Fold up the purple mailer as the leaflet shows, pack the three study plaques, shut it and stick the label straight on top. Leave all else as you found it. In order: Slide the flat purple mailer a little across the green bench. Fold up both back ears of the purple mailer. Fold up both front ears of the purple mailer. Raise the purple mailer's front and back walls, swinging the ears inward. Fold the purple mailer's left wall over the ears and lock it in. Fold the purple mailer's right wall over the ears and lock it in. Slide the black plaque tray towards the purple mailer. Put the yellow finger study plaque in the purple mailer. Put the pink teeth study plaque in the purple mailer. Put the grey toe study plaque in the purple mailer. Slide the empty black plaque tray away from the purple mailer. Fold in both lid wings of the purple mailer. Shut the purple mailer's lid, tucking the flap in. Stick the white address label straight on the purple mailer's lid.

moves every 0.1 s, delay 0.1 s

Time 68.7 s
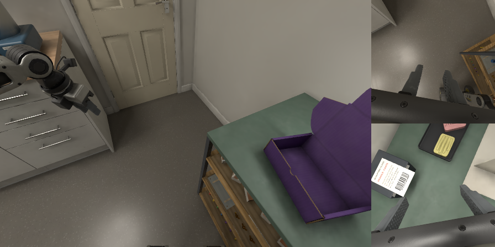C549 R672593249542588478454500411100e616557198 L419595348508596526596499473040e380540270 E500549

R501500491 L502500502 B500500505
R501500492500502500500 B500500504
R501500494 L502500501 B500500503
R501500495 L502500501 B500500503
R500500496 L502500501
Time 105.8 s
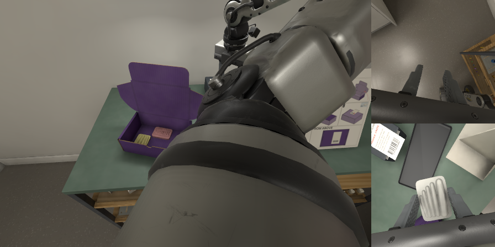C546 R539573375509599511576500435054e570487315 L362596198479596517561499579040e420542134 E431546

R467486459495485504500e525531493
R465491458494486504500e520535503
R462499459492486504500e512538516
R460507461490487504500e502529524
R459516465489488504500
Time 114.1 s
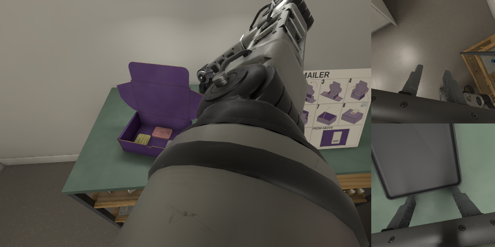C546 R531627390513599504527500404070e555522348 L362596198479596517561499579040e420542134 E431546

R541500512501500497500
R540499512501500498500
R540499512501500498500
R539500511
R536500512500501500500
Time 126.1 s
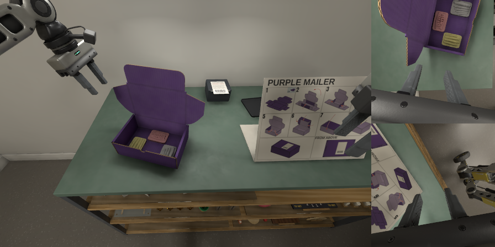C546 R584565297500600500473500404043e629540249 L433570359525597507472514405043e396534289 E499546

hold
hold
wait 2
R499500501
R496502505500500502500
R492504510500501504500
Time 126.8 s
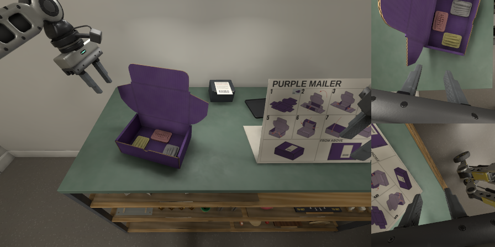C546 R585565297500600500471500404043e629541248 L434570360525597507470514406043e397534291 E500546

R486505516500502507500e494510516
R480506522500502508500e493511520
R474507527499502509500e488513529
R467508531499501509500e484513535
R460507534499501508500e479510541
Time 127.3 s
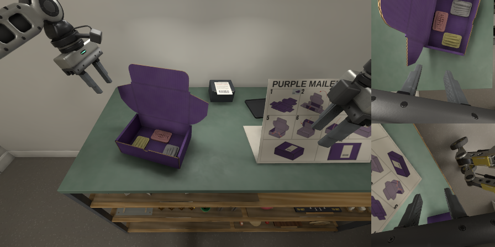C546 R575568308486599499469495405043e625546258 L434570360525597507470514406043e397534291 E500546

R454505535498500507500e474506545
R449503535498499505500e469502547
R446502535e465495547
R444500532501499499500e462488545
R445498528502498496500e460481542
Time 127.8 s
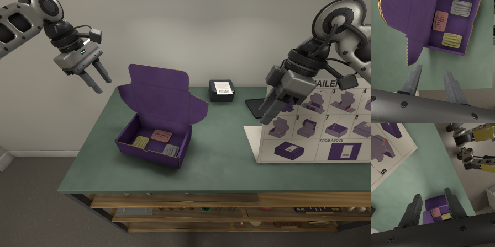C546 R549571326478597496470489405043e610549281 L434570360525597507470514406043e397534291 E500546

R448497525503498493500e458476538
R453497522504499491500e458475532
R458496520506500491500e461474525
R465495517507500491500e464476519
R473495514507501491500e470477514
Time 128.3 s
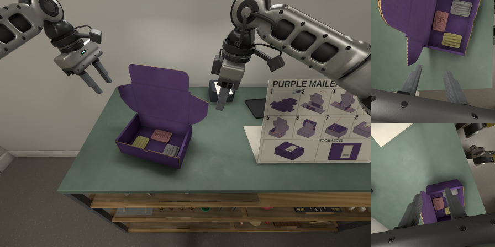C546 R524569338492600502471499404043e589537300 L434571360525597507470514406043e397534291 E500546

R479495511506501493500e476480509 Le500501500
R486496509505501495500e481485506
R492497506504500497500e489489503
R496499502e496496501
hold
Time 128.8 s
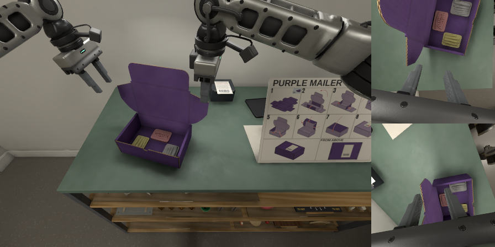C546 R516566343503599510471511405043e577527305 L434570360525597507470514406043e397534291 E500546

R500500500500500500500
hold
hold
R499508513 L504501510499500500500
R496518530 L510504524
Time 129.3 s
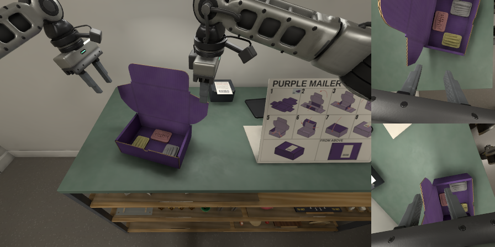C546 R515567344503599511471511405043e576527305 L434570361525597507470514406043e397534291 E500546

R497518529 L515506534498500501500
R499509514 L515506536498499501500
L511502524499499501500
L505500510
hold
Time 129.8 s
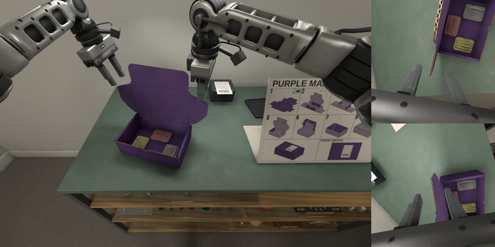C546 R514572352503599510471511405043e571529306 L441572375524597503471511405043e416531302 E500546

hold
hold
hold
R499512501500500500487 L501512500500500500487
R499524501500500500474 L503524500500500500474
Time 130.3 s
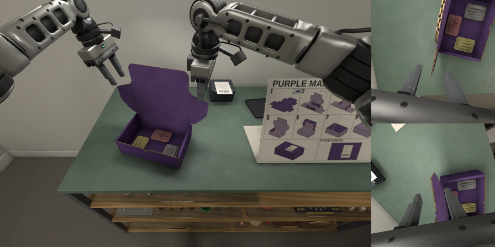C546 R514573353503599511471511405038e571529306 L441573375524597504471511405043e417531303 E500546

R499527499 L503527498
R499520497 L501519496
R499511497 L500510496
hold
hold
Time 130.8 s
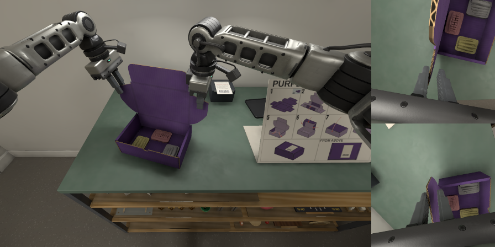C546 R514583352503599511471511405017e572534306 L442583374524597504471511405017e414537301 E500546

R500500499500500500483 L500500500500500500483
R500500499
hold
hold
R500500499501502500500 L499499499500499500500
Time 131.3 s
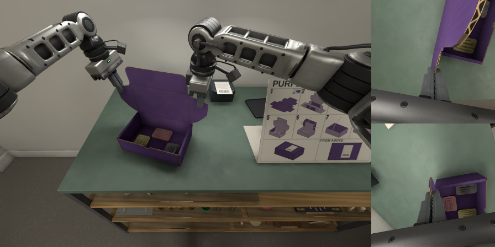C546 R514583352503599510471511405002e572534306 L442583374524597504471511405002e414537301 E500546

R498500493501508500500 L498500493500493499500e484500491
R496501487501515501500 L496500486500485498500
R495501487501518502500 L496501485499482498500
R496501491500518502500 L498501490499481498500
R497501494500519502500 L500501493499481498500
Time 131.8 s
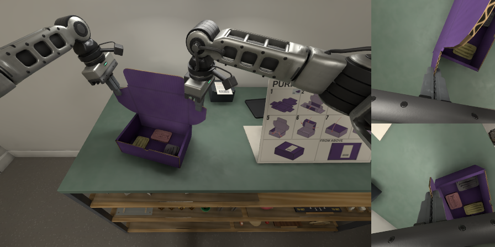C546 R512583347503599511451511413002e573535306 L440583369525597509491511401002e406538297 E500546

R497501494500519502500 L500501493499481498500
R496500495501519501500 L501500493499481498500
R496500495501519501500 L501500493499481498500
R495501496500519502500 L501500493499481498500
R495501496500519502500 L502501493499481498500
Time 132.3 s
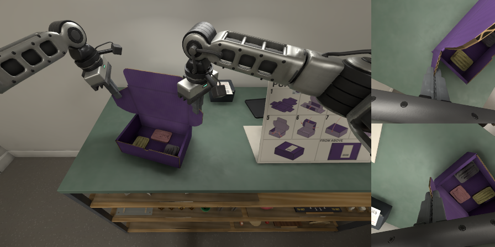C546 R510583344503599511425509435002e572536306 L441584365524596516526510404002e399540292 E500546

R495501497501519501500 L503500494500482498500
R495501497501519501500 L503500494500482498500
R494501497501519501500 L503500494500481497500
R494501497501519501500 L504501494500481497500e493498494
R494501497501519501500 L504500494500481497500
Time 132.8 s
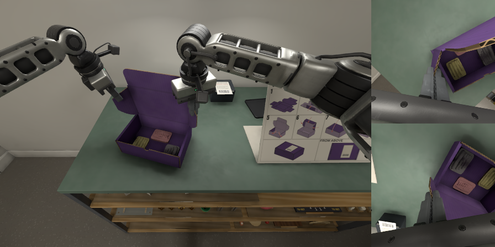C546 R507584343503599511407507465002e570538306 L442584362521595523557507418002e395542288 E500546

R494501497501518501500 L504500493500482497500
R494501497502518501500 L505501494501482497500
R494501498502519501500 L505501494501481497500
R493501499501519502500 L506500495500481497500
R493501499501519502500 L506500495500482497500
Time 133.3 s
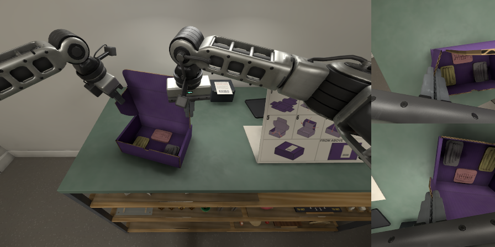C546 R503584342504599514400504498002e568539306 L445584359516594530582505442002e392542285 E500546

R494501499502519502500 L506501496501482497500
R494501500502518501500 L506501496501482497500
R494501501501518502500 L506501497500481497500
R494501501501518502500 L506501497500483497500
R496501500501511501500 L504500498500489498500
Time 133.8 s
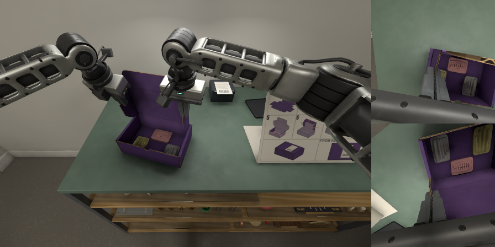C546 R500585342504599515405499531002e564540307 L448585357510593535596500473002e393543285 E500546

R499500499500504500500
hold
R500500500
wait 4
L499500500
hold
hold
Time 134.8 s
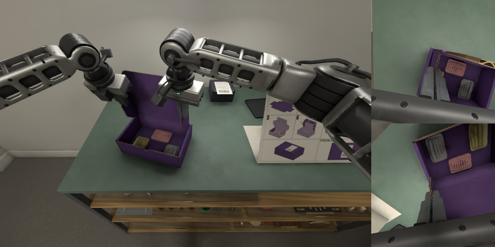C546 R499585342504599515407498537002e563540307 L448585356509593535598499478002e393543286 E500546

R498504494507501497509 L498504495507499498509
R497508489514501495500 L496508489514498495500
R496510486516501495500 L495510486517499495500
R496511487515501495500 L496511487516500495500
R497513488515501495500 L496513489515500495500
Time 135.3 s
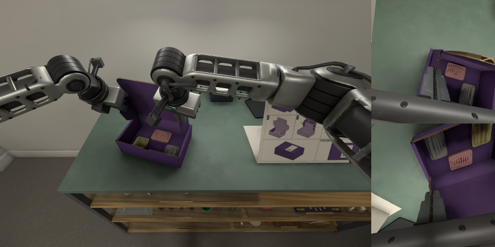C546 R498588337510594534407497538003e564541307 L447588352514584553598497479003e386546277 E500546

R497513489516500495500 L496514489515499495500
R497514490515500495509 L496514490515499495500
R497514490515501495500e485503500 L497515491515500495509
R497515491515501495500e483496501 L497515491515500495500
R497515492516500495500e480493501 L497516492515500495500
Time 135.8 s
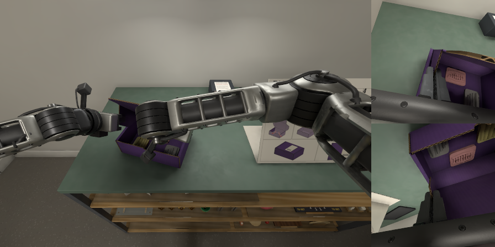C546 R496595332519578559407495537003e558543307 L445595347521563575597494478003e379550262 E500546

R498516493516500495500e477494500 L498516494515500495500
R498514494514500496511e474497498 L498515495514500495500
R499509497509500498500e485497499 L499510496509500497500
R499501497e493495500 L500504498
R495487484500499499500e487482500 Le500497503
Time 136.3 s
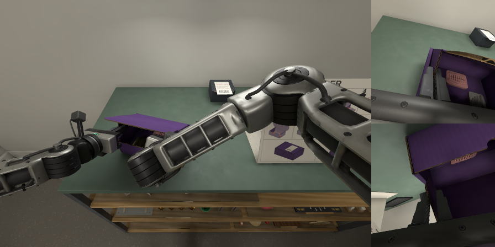C546 R495601329523561576407492535014e547541307 L444602344525542587597492476003e378556253 E500546

R492477471498498499500e481469499
R495482476497498506500e495476500 L500500500500500500500
R500494488495498514500
R503500496493498518500
R502501496493497519500
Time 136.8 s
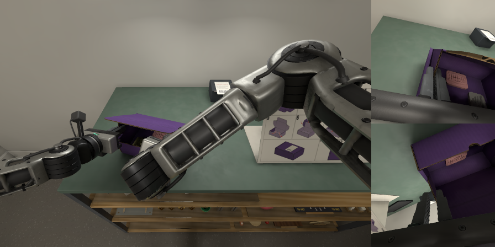C546 R494595320513567573407482532014e546531307 L444602344525542587597493476003e377555253 E500546

R502501496494497519500
R502501496494498519500e541511499
R502500496494498518500
R502500495494497518504
R502499496494497519500
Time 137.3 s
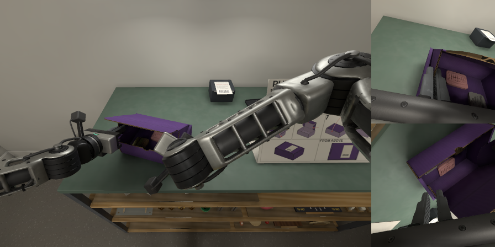C546 R495595317485574565416455531016e566535307 L444602344525543587597493476003e377555253 E500546

R503498496494497519504
R503498496494497519500
R502497496494497519504
R502497497494497518500e538517479
R502496497494497518504e537524474
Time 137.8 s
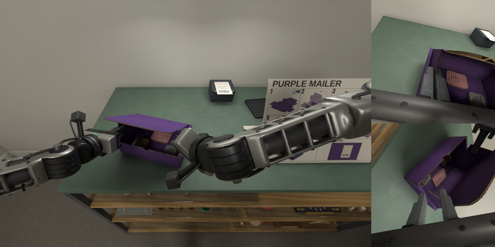C546 R496593315456570556434432534026e587541300 L444602344525543587597493476003e377555253 E500546

R502495497494497519500e536529469
R503494498494498519505e534529466
R503494500495498519500e528525466
R502493500495497519503e523520468
R501493500494497519500e519518470
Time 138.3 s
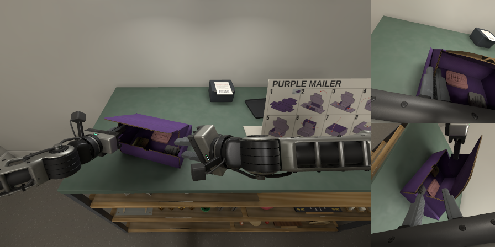C546 R497591314432556546459418539038e605554284 L444602344525543587597493476003e377555253 E500546

R501492501494497519500e515516473
R501491501494497519500e512513476
R501491502494498519500e509510480
R501491502494498519500e507503487
R501491502494497519500
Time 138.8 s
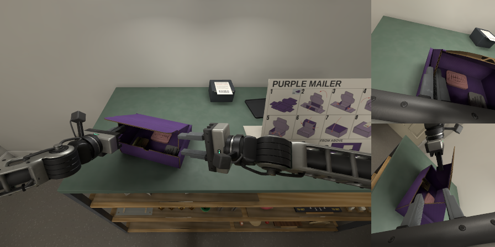C546 R498586315414534537486413548038e613562271 L444602344525543587597493476003e377556253 E500546

R500491503494497519500
R500490503494497519500
R501490503494497518500
R502491503495498517500
R501494502497499511500
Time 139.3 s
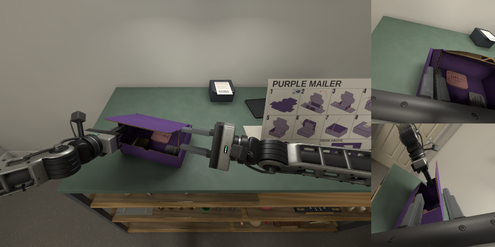C546 R498581316405506530513419557038e614557272 L444602344525543587597493476003e377555253 E500546

R500498500
hold
hold
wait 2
R491500503500499501496 L500501501500500500490
R482500507500499501492
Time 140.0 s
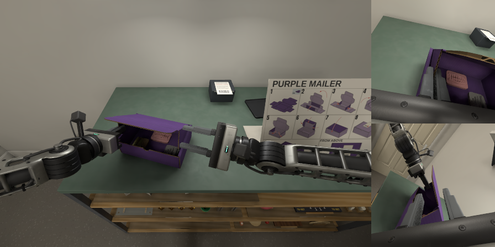C546 R498580316405500530518421558038e614557273 L444602344525543587597493476003e377555253 E500546

R478499509
R480500508499500500500
R488500505
R496500502
hold
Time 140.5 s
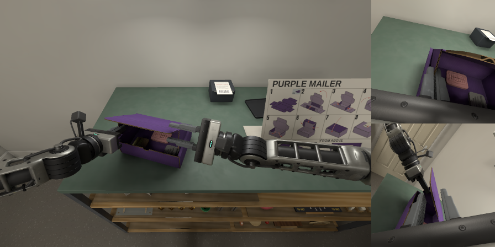C546 R489580320404500529518421559030e607562278 L444602344525542587597493476002e377556253 E500546

R500501500500500500470
R500500500
hold
hold
L500500500500500499512
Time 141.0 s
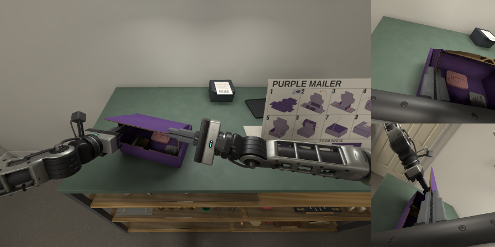C546 R489580320404500529518421559002e607562278 L444602344525542587597493476002e377556253 E500546

hold
hold
hold
L500498498
L495488484500500501500
L487478472501500502500
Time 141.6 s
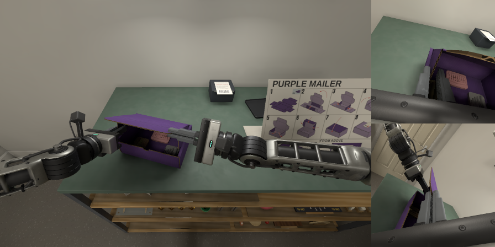C546 R489580320404500529518421559002e607562278 L444601343525542587597492476014e377555253 E500546

R500501500500500499500 L474481482
L462490502
R500503500503500498500e500505497 L457496513
R500504499507500498500 L459497515
R500505498509500497500 L477496522
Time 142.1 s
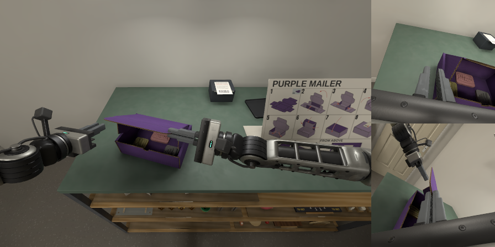C546 R489580319404500528517419556002e607562278 L427594340524542588597494476014e372541243 E500546

R500505498510500497500 L497496531
R500505499510500497500 L508497534496500502500
R500504499510500497500 L508498533492500503500
R500504499509500497500 L508498532488501504500
R499504499509500497500 L509500530485501505500
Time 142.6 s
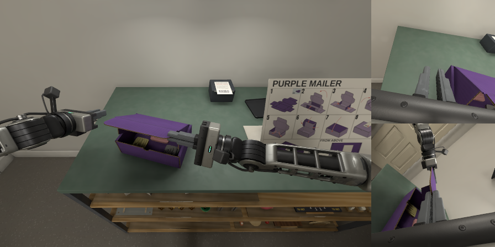C546 R489582318404500528512410541002e607565276 L426592356523549584597495476014e374545251 E500546

R500504499510500497500 L512500528483501505500e515494542
R500504499510500497500 L516501527482501505500
R500504499510501497500 L521501523482502506500
R500504499510501497500 L527503517481502506512
R500505499513500496500 L531504511481501506500
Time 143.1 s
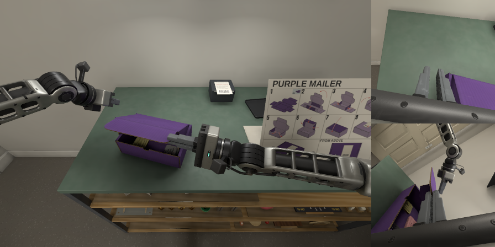C546 R489584317404500528508404526002e606567275 L435593370519574564597497475016e383543273 E500546

R500507500517500495500e499500501 L534505505482501506518
R500508499519500494500e499500501 L535506500482501506500
R500507500520500494500e499501501 L535505498482501506519
R500507501520500494500e498502500 L535505497482501506500
R500507501519500494500e498501501 L535505496482501506519
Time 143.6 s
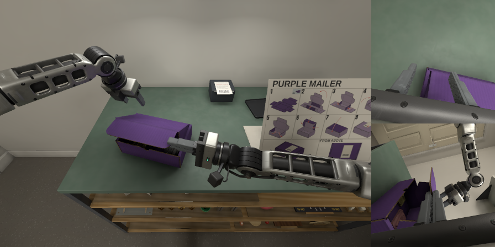C546 R489588317404500528499400495002e606568275 L453595371511593535596499473063e401541293 E500546

R500507501519500494500e498502500 L534505496483501506500
R501508502519500494500e498503500 L534505496483501505518
R501508503519500494500e498502500 L534506496484501505500
R501508503519500494500e498501502 L534509496487500504504
R501507503519500494500e498500502 L530516497492500503500
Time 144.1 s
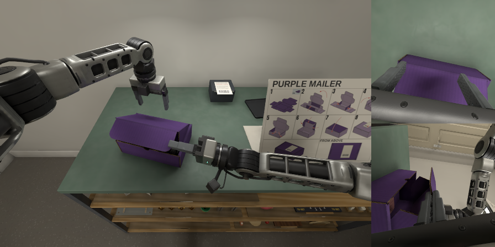C546 R489592318404500528489408462002e604569275 L471599369502600504596500472104e428540306 E500546

R501507503519500494500e498499503 L523524497
R501506504519500494500e498499503 L514530498
R501506505519500494500e498500503 L506534497
R501503502509500497500e499497503 L502525498
R500498499496500501516 L501511499
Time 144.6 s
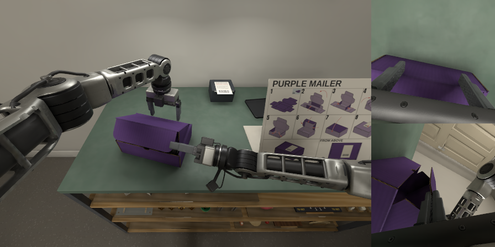C546 R489595320404500528481427435002e603569277 L480613367500600499596500472104e443545307 E500546

R499494495491500502500
R498492493495500501518
R498491493
R498492493
R503494494
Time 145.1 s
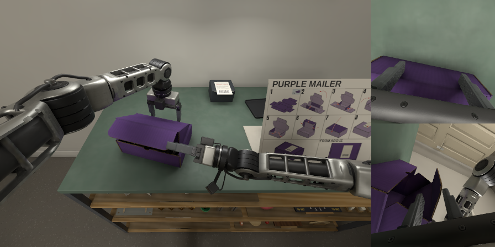C546 R489591317404500528483421441036e604568276 L480614367500600500596500472104e444547306 E500546

R510497495
R515499497502500499500
R516499500506500498515
R515497503511500497500
R513496507514500496514
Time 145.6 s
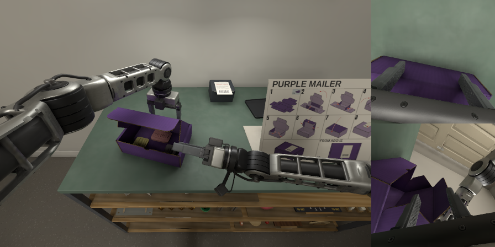C546 R495590316404500528481425436051e609565274 L480614367500600500596500472104e443547306 E500546

R511496511516500495500
R508495514517500495513
R505495515517500495500e499491508
R504495515517500495513e498490510
R503495515517500495500e498491509
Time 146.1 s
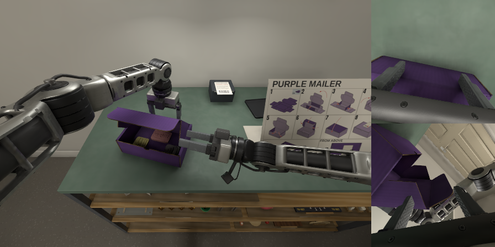C546 R499587322404500528475449417090e611560275 L480614367500600500596500472104e443547306 E500546

R503495515517500495500e497493508
R502496511512500497500e497495506
R501499505505500499500
hold
L500501500
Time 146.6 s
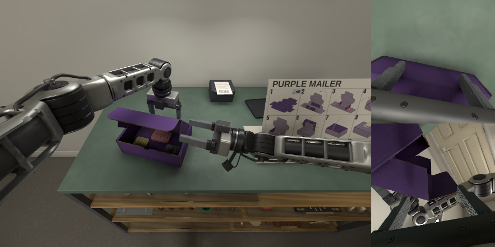C546 R501586328404500528473469409091e610557278 L480614367500600500596500472104e443547306 E500546

R500500500
R501496504496500501500 L499500498
R502491509490500503500 L498500496
R502488513486500504500 L497500496
R501488514486500504500
R493492513490500503500
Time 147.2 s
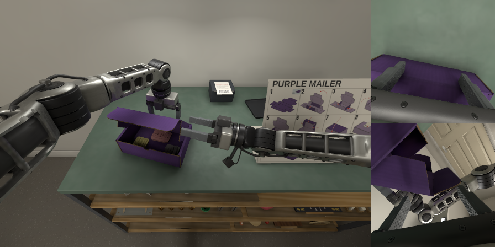C546 R501583331404500528474457413091e610553280 L479614366500600500596500472104e441547306 E500546

R480497510
R466501509
R458502510500500500497
R467504506503500499500
R485506500507500498500
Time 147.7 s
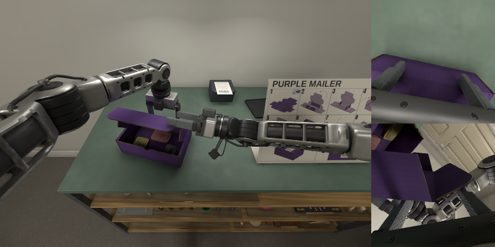C546 R489581337404500528476449418088e600555288 L479614366500600500596500472104e441547306 E500546

R497508496509501497500
R500509495510501497497
R499508495510500497500
R500507497510500496500
R500505498511500497500
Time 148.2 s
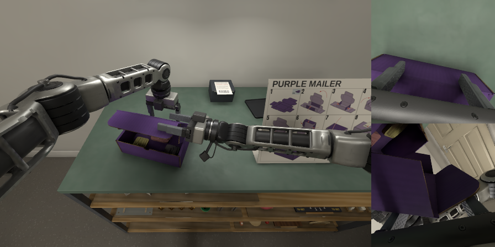C546 R484585335404500528474463411085e597561288 L479614366500600500596500472104e441547306 E500546

R500505498510500497495
R500506498510500497500
R500506499510500497500
R500507499510500497497e499500501
R501506500511500496494e499497503
